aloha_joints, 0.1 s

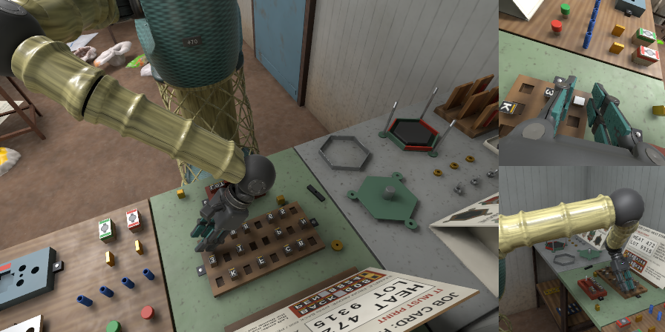R joints 104 10 50 92 88 90 -22, 762 -69 907, 12 -63 -77, -98 -17 -1, 30. Torso joints 714. Base. Camera 1083 15 1529, -64 9 -76, 22 97 -6
[1.814, 0.173, 0.876, 1.600, 1.533, 1.564, -0.387, 0.27, 0.714, 0.000, 0.000, 0.000]

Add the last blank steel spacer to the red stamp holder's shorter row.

[1.814, 0.170, 0.873, 1.598, 1.535, 1.570, -0.391, 0.07, 0.714, 0.000, 0.000, 0.000]
